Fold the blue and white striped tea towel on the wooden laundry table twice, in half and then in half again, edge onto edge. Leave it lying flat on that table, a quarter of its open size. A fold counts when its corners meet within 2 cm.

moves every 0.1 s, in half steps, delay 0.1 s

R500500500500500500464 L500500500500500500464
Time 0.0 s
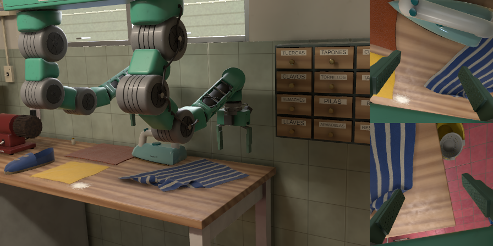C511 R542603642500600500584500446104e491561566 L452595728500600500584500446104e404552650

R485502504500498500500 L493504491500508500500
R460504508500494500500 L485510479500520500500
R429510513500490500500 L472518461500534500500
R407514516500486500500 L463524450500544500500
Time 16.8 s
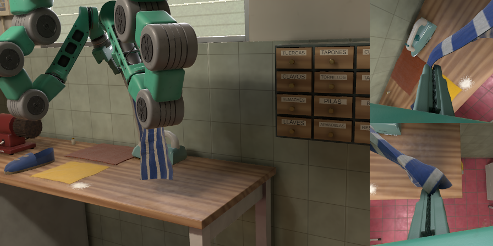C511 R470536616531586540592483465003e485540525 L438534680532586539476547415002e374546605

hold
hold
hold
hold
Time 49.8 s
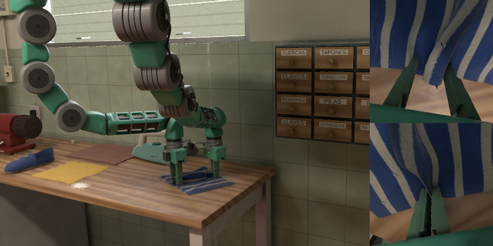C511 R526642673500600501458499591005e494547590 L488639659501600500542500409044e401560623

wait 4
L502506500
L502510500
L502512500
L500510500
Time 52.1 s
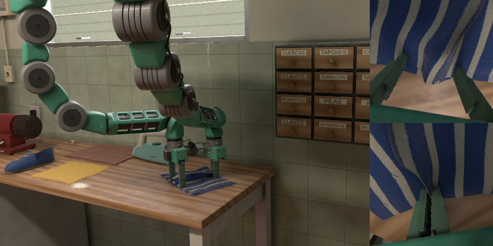C511 R526642673500600500458500591005e494547590 L489638659501600500542500409087e402560623

hold
L496498499500500502517
L496492497
L499490496
L503490492
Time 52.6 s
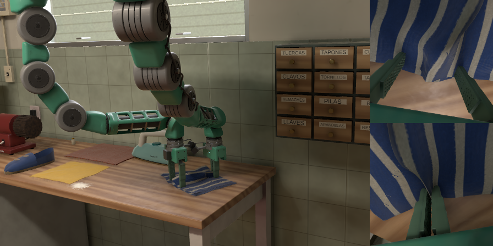C511 R526642673500600500458500591005e494547590 L488638659500600500542500409090e402560623

hold
L503500496
L500506500
L500510500
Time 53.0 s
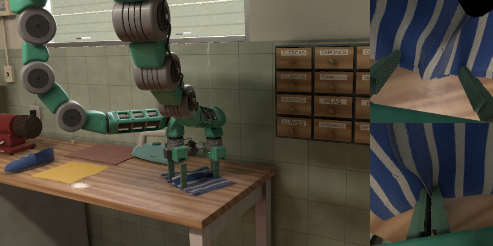C511 R526642673500600500458500591005e494547590 L489637658500600500542500409104e402560623

L498510500
L498508500
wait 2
L498508500500500500490
L498510500500500500490
L498510500500500500490
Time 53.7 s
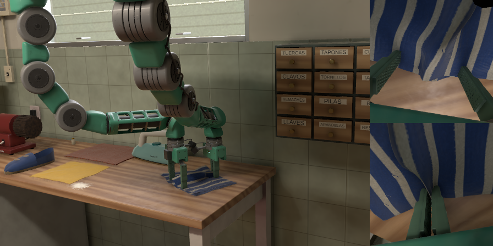C511 R526642673500600500458500591005e494547590 L489638658501600500542500409103e402560623

L496512497
L494512497500500500490
L494512497500500502490
L494514497500500502490
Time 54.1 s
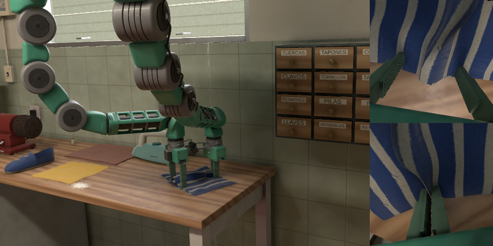C511 R526642673500600500458500591005e494547590 L489639658501600500542500409084e402560623

L496514497500500502490
L496514497500500500490
L494514499500500500490
L494514499500500500490
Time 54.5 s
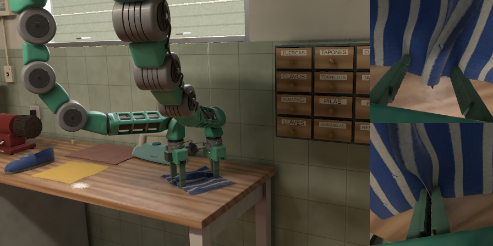C511 R526642673500600500458500591005e494547590 L490639658501600501542500409065e402560623

L494514499500500502490
L494514497500500502490
L494512497500500502490
L494512497498500500490
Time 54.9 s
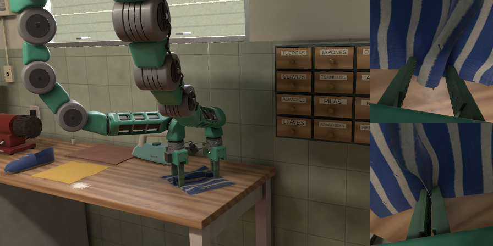C511 R526642673500600500458500591005e494547590 L489640658501600501541500409046e402560623

L494510497498500500490
hold
L496506497500500502500
hold
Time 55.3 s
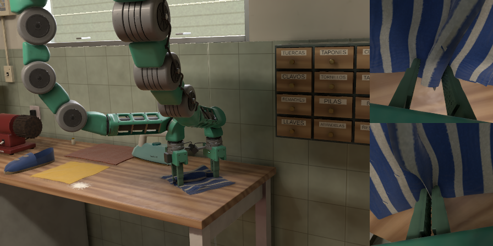C511 R526642673500600500458500591005e494547590 L489641658501600500541500409036e402560623

hold
hold
hold
L497504495485500494500
L497500493474500488500
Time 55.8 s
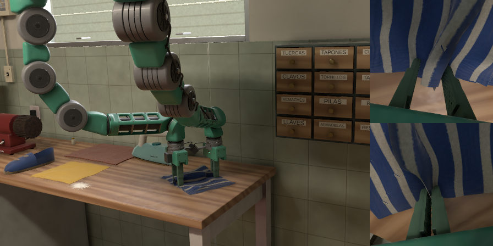C511 R526642673500600500458500591005e494547590 L489641658502600498541498409036e402560624

L497500495475500490500
L497502495486500496503
L497504495496500499500
hold
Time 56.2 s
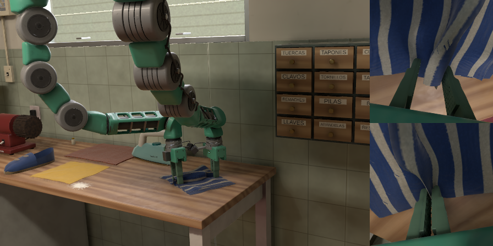C511 R526642673500600500458500591005e494547590 L489640658506599488541486410036e402560625

hold
hold
L496506497
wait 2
L496508497498498500462
L496510497
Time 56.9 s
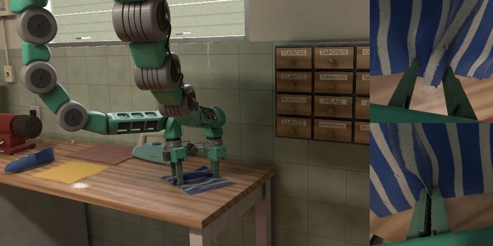C511 R526642673500600500458500591005e494547590 L490640658506599488541486410038e402560625

hold
L496512497
L497514495
hold
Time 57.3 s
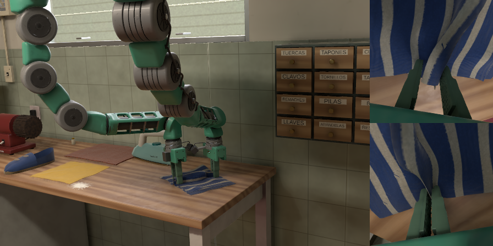C511 R526642673500600500458500591005e494547590 L489641658507599488542486410023e402560625

hold
L497510495
hold
hold
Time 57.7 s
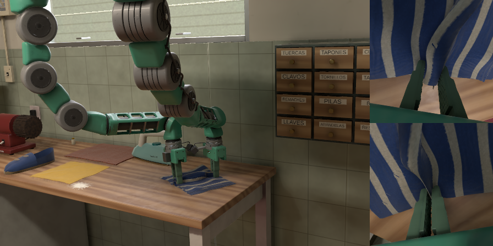C511 R526642673500600500458500591005e494547590 L490641658507599488542486410022e402560625

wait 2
L498504498500502500526
L500500500
L500498500
L500494502500500500500
L500490502506500503500
L498490500513500508500
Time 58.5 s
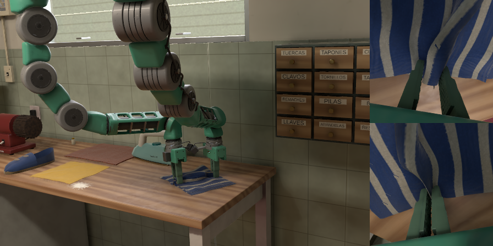C511 R526642673500600500458500591005e494547590 L490640658506599488541487410030e402560625

L491490495519500509500
L481492491519500509500
L472496486
L470498483506500503500
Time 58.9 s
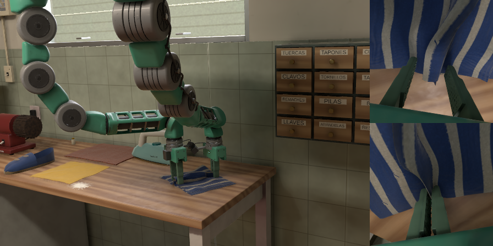C511 R526642673500600500458500591005e494547590 L487638657501600499541499409048e399560622

L472500484
L478500487
L487500492
hold
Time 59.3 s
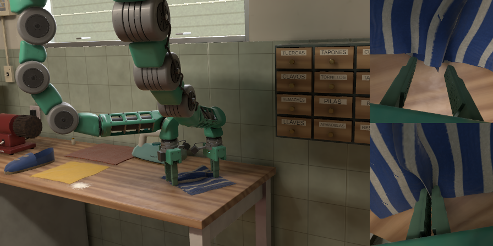C511 R526642673500600500458500591005e494547590 L483638655501600500542500409048e395561620

hold
hold
L509502507500500500488
L520504517
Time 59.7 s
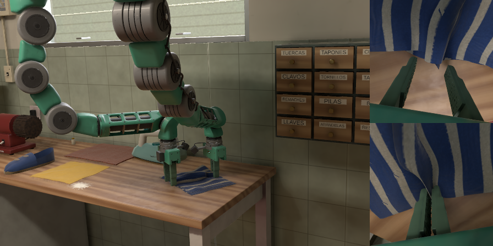C511 R526642673500600500458500591005e494547590 L483638655500600500541500409048e395561620

L535504524
L539508522
L528512514
L511516506
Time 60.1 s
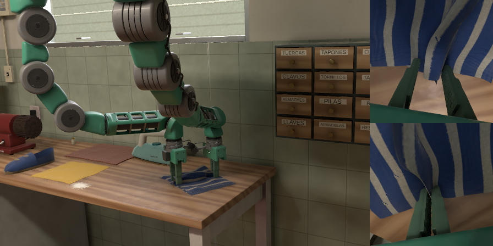C511 R526642673500600500458500591005e494547590 L489639659500600500541500409036e402560624

L500516500
L500512500
hold
hold
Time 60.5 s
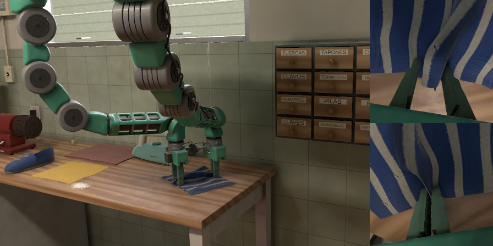C511 R526642673500600500458500591005e494547590 L490641659501600500541500409036e403560624

hold
L498506500500500500540
L498506500500500500540
L498504500500500500540
L496502497500500500540
L496500497500500500540
L494500497500500502537
L494500497
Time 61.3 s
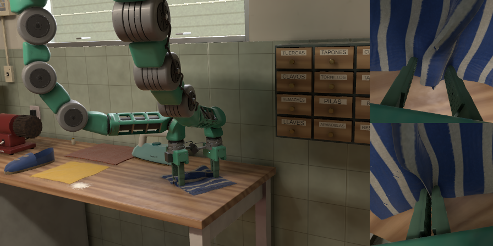C511 R526642673500600500458500591005e494547590 L490640659501600500541500409055e403560624

L496502497
hold
hold
L494508497
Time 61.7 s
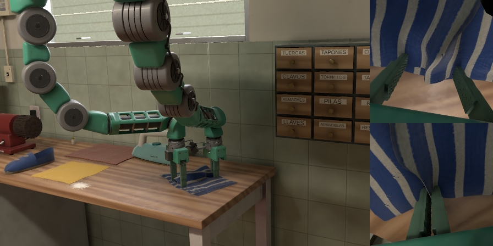C511 R526642673500600500458500591005e494547590 L490639659500600500541500409079e403560624

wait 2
L494506497498500500525
L494506497496500499500
L494504497
L496502497
hold
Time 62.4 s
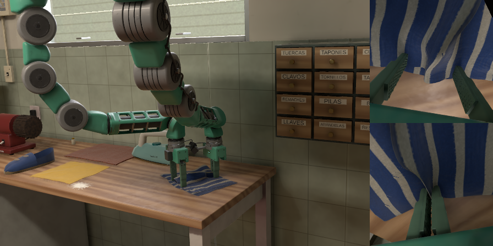C511 R526642673500600500458500591005e494547590 L490639659501600499541499409082e403560624

hold
L494506497
hold
hold
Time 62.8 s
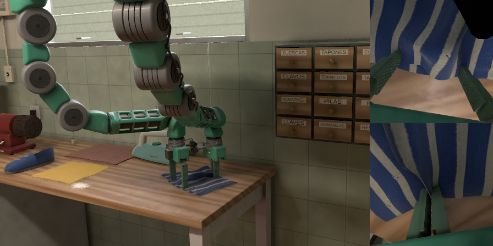C511 R526642673500600500458500591005e494547590 L490638659501600500541499409103e403560624

L494502499500500500482
L496494499
L499492496
L501494494
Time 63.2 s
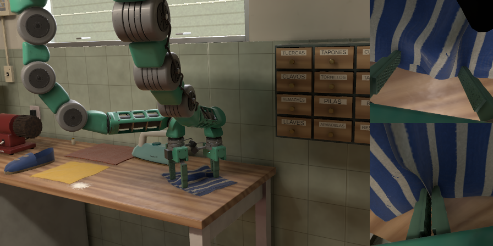C511 R526642673500600500458500591005e494547590 L490637659501600500541499409104e402560624

L501504494
L498512498
L500516500
L500516500498500500500
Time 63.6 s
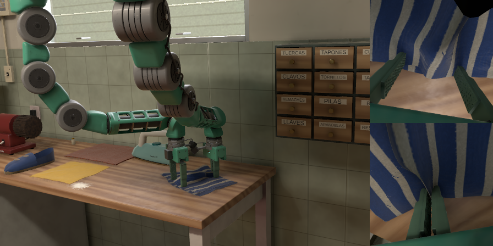C511 R526642673500600500458500591005e494547590 L490638658501600500541499409084e402560624

L500510498
hold
hold
L498508498498500500510
L499506496
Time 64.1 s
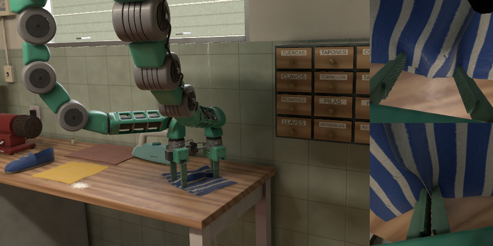C511 R526642673500600500458500591005e494547590 L490638658501600500542499409084e403560624

hold
hold
L496506497
hold
hold
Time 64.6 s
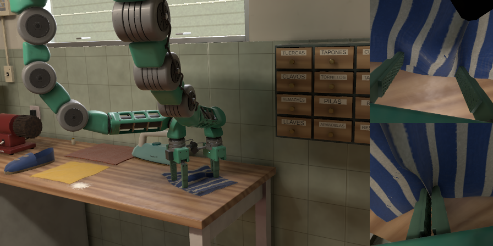C511 R526642673500600500458500591005e494547590 L491638658501600500542499409092e403560624

hold
hold
L494508499502500502511
L494506501504500503500
L494506499504500503500
